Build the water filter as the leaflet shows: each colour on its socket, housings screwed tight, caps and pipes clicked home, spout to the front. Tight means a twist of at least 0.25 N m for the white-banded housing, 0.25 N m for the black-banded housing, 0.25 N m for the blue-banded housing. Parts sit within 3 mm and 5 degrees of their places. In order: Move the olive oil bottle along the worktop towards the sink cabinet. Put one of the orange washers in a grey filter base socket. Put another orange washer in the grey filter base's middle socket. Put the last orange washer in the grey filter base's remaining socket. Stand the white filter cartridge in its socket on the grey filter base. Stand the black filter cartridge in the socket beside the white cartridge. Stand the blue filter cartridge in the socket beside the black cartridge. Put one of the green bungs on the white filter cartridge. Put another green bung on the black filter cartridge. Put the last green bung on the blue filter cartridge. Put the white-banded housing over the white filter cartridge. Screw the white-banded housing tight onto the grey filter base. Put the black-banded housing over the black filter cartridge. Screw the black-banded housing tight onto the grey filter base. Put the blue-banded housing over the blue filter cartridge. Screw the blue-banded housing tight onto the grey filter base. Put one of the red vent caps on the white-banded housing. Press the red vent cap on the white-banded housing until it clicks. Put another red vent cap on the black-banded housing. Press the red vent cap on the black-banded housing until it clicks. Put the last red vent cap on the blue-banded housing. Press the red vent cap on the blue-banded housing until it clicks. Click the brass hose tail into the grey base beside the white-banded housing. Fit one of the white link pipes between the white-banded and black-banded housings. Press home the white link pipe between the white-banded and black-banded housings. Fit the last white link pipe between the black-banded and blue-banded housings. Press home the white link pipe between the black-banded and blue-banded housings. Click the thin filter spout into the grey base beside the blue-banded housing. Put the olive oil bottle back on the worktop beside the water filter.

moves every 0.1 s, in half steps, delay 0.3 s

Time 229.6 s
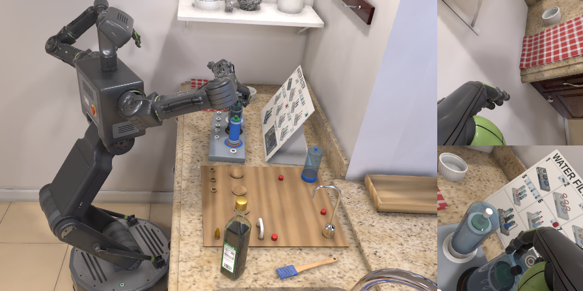C534 R541708640500600500573500568066t515506625i524586625m506587625r490541566l479539560e520651546 L412686729501600499416500446096t515512623i521394624m504394625r487393622l472396602e333687716

R500500498500418500500e518562498
R500500498500414500500e525574515
R500502496500410500500
R500500498500408500500
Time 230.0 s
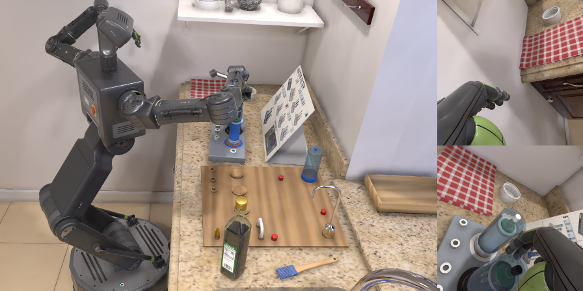C534 R541708640500600501520499598066t515506625i524586625m506587625r490540566l479539560e522662542 L412686729501600499416500446096t515512623i521394624m504394625r487393622l472396602e333687716

R498498500500416500500
R498498500502430500500
R498498498502458498500
R498498498500484498500
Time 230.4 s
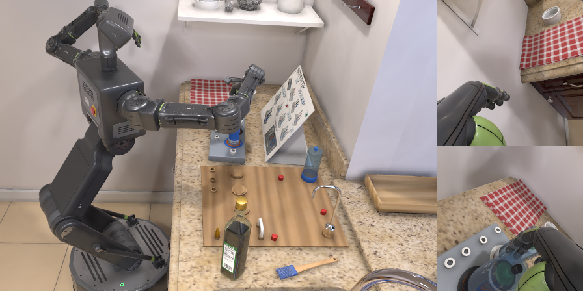C534 R542708640499600500456499590066t515506625i524586625m506587625r490540566l479539560e527671551 L412686729501600499416500446096t515512623i521394624m504394625r487393622l472396602e333687716

hold
R500498496
Rt500503500i500496500m500496500
R500500498500502500500t500504500i500495500m500495500
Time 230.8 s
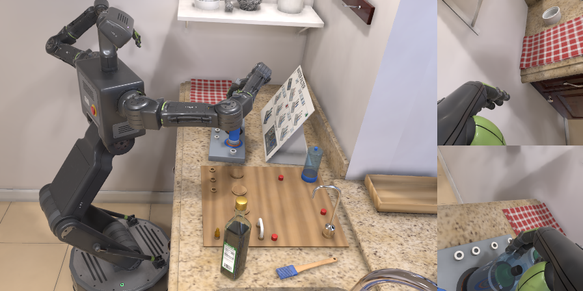C534 R541708640500600501439499579066t515506625i524586625m506587625r490540566l479539560e528672556 L412686729501600499416500446096t515512623i521394624m504394625r487393622l472396602e333687716

R498502498498504500500t500504500i500495500m500495500
R498502498498504500500t500504500i500495500m500495500
R500500496500506500500t500504500i499500500m500495500
R500498496500524500500t500504500i500501500m500498500
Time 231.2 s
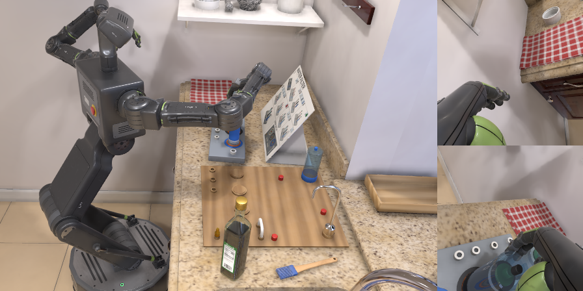C534 R541708640500600500440500580058t515510625i524582625m506583626r490540566l479539560e528672556 L412686729501600499416500446096t515512623i521394624m504394625r487393622l472396602e333687716

R500498496500546500500t500505500i500497500m500497499l500500499
R500498496500568500500t501512499i500491500m500494499r500500497l500500497e486484448
R500498496500586500500t502519497i499489499m500489497l501500497
R498498496500590498500t502519497r500500497e479464453
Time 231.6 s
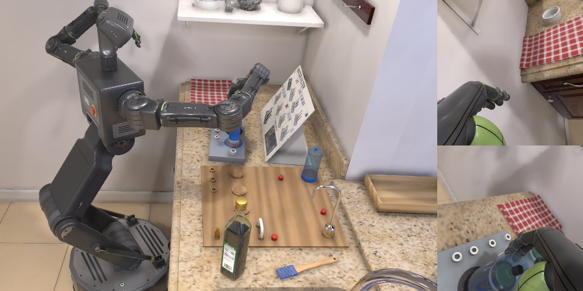C534 R542709640500600500456500590055t514512625i524582625m506581626r490540566l479539560e527672552 L412686730501600499416500446096t515512623i521394624m504394625r487393622l472396602e333687716

R498498498500586498500t502520496i498487498m500488497r500500497l501501498
R498496498500584500500t502520497r500500497l501500498
R500496498500582500500r500500497l500500498e492464501
R500496498500584498500t503520497r500500497l500500498
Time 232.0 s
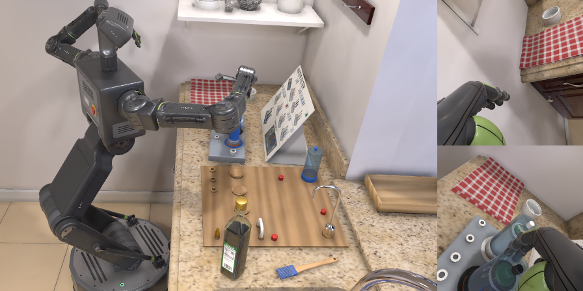C534 R542709640500600500519500598052t514514624i524581625m506580625r490540562l479540556e523665542 L412686729501600499416500446096t515512623i521394624m504394625r487393622l472396602e333687716

R498496498500590498500
R498496498500598500500i499488499r500501497l500501498e504458559
R500496498500600500500
R500494498498600498500e500460589
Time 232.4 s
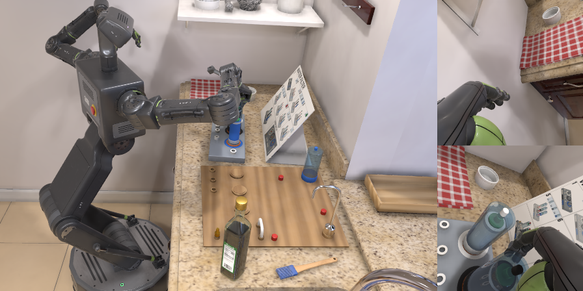C534 R542709640499600500574500567052t515513624i524580625m506580625r490540559l479540554e522658546 L412686729501600499416500446096t515512623i521394624m504394625r487393622l472396602e333687716

R500494498498600498500r499501499l500501499
R500494498500602500500e489464597
R500494498500600500500
R500494498500600498500m499490498r500502499l500500499e486486589
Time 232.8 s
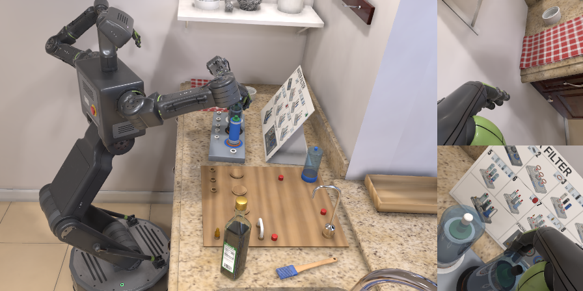C534 R541709640500600500600500498052t515513624i524580626m506579625r490541557l478541552e523650564 L412686729501600499416500446096t515512623i521394624m504394625r487393622l472396602e333687716

R500494498500600500500e479482584
R500494496500600500500e471476581
R502494496500586500500
R502492498500566500500e489506543
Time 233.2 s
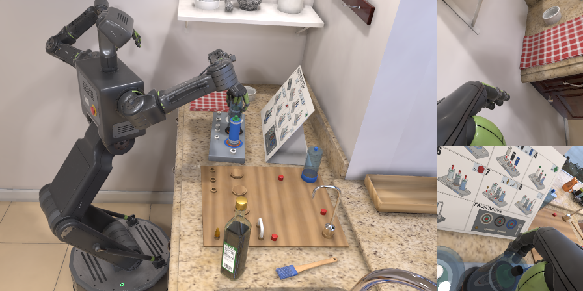C534 R541709640499600500572501430052t514512624i524579626m506579625r490543556l478542551e519646583 L412686730501600499416500446096t515512623i521394624m504394625r487393622l472396602e333687716

R500494496500538500500
R500494496500514500500t505522497
hold
hold
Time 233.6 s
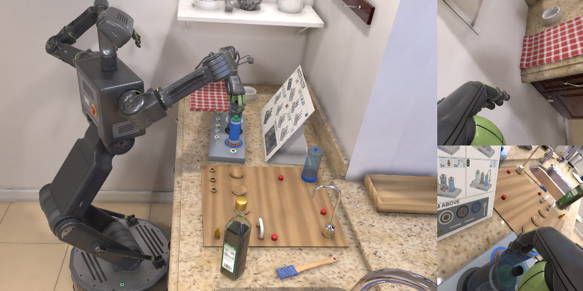C534 R541709640500600500531500405052t513513624i524579626m506579626r490543556l478541551e517645592 L412686730501600499416500446096t515512623i521394624m504394625r487393622l472396602e334687716

R498498498
hold
hold
hold
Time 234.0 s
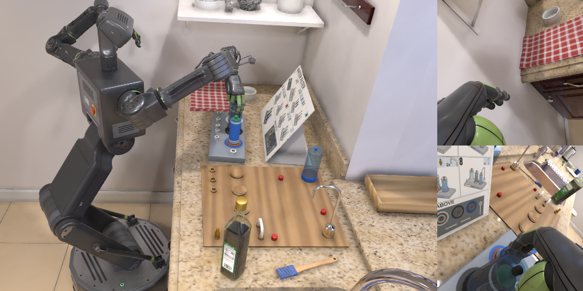C534 R541709640500600500529500404052t515512624i524579626m506579626r490543556l478541551e517646593 L412686729501600499416500446096t515512623i521394624m504394625r487393622l472396602e333687716

R502494496t502514498i499493499m500494498
R502492496500502500500t500503500i500498500m500498500
R502492496500504500500t500499500i500502500m500502500
R502494496500498500500t501497500i500504500m500504500
R500496498500474500500t501495500i500507500m500508500r500500501l500500501
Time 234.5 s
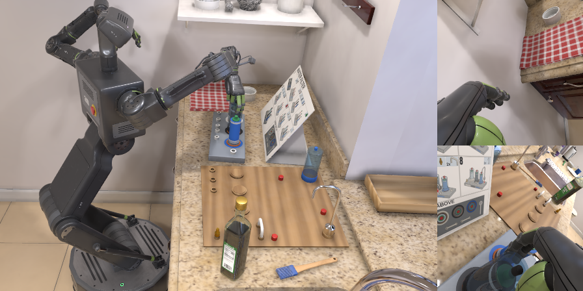C534 R541709640499600500529500404052t515512624i524580626m505579626r490543556l478541551e517646593 L412686729501600499416500446096t515512623i521394624m504394625r487393622l472396602e333687716

R498498498502448500500t501495500r500498504l500499504
R498498496502422500500t500497500m501504500r500499503l500499503
R498500496500402500500t500499500r500498506l501498505e503478434
R498498498500394500500t500501500l501500503
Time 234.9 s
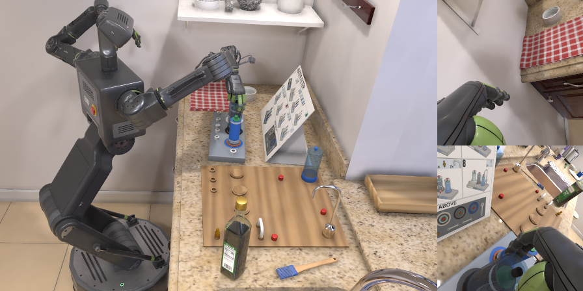C534 R542709640500600500541500409063t515507625i524585626m505585626r490543556l478541551e517644589 L412686730501600499416500446096t515512623i521394624m504394625r487393622l472396602e333687716

R498498498500392500500r500500504l500501503
R498500498502394502500r500500502l500500502e509508402
R500500496502394502500r500500502
R500498496500394500500r500500502
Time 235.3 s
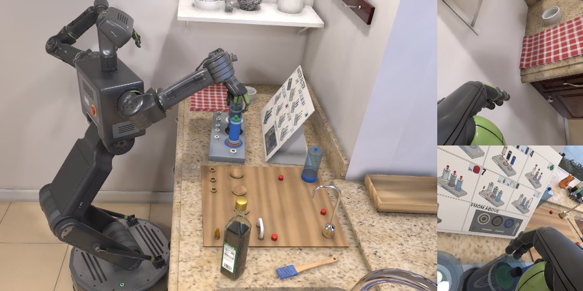C534 R542709640500600500592500460066t515506625i524587626m506587626r490540563l478540557e518642573 L412686729501600499416500446096t515512623i521394624m504394625r487393622l472396602e334687716

R498498498500394500500r500500502l501500501e504540406
R498500498502402502500l501500501
R500500498502410502500
R502500496502416502500l500499501
